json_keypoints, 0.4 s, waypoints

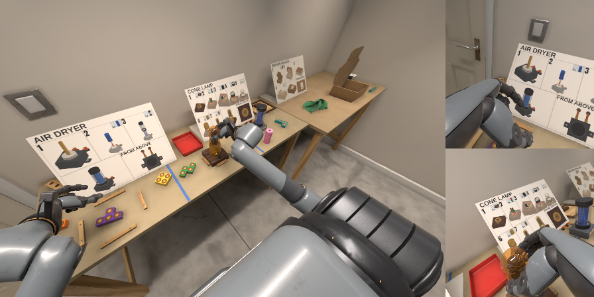R 584 -310 158, 59 52 -62, 65 -76 -1, 45, tips 17 15 124, 26 76 124, 6 77 125, -14 43 56. L 537 177 170, 46 -56 -69, -77 -63 -1, 29, tips 16 -15 123, 26 -77 125, 6 -44 74, -13 -40 66. Base. Head -33 45. Camera 119 -45 594, 59 -39 -71, -55 -84 0
{"right": {"points": [513.0, -372.4, 232.0, 562.7, -285.4, 158.4, 605.1, -334.5, 157.6], "thumb": [16.9, 15.1, 123.6], "index": [26.2, 76.2, 124.4], "middle": [5.6, 76.7, 124.6], "ring": [-13.6, 42.8, 56.1]}, "left": {"points": [481.7, 244.1, 252.2, 518.3, 161.6, 169.5, 556.2, 192.6, 169.8], "thumb": [16.3, -15.0, 123.4], "index": [26.3, -77.1, 124.8], "middle": [5.6, -43.8, 74.4], "ring": [-13.1, -40.4, 66.2]}, "base": [0.0, 0.0, 0.000], "head": [-0.581, 0.783]}

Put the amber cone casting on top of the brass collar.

{"right": {"points": [512.9, -372.3, 225.4, 567.7, -290.9, 151.8, 600.3, -328.9, 151.2], "thumb": [18.9, 36.1, 119.7], "index": [25.3, 65.8, 122.7], "middle": [5.6, 66.3, 121.6], "ring": [-13.5, 42.8, 56.0]}, "left": {"points": [481.5, 244.4, 252.4, 518.2, 161.9, 169.7, 555.8, 192.7, 170.0], "thumb": [16.4, -14.9, 123.4], "index": [26.0, -77.0, 124.8], "middle": [5.6, -43.8, 73.9], "ring": [-13.3, -40.6, 66.3]}, "head": [-0.578, 0.783]}
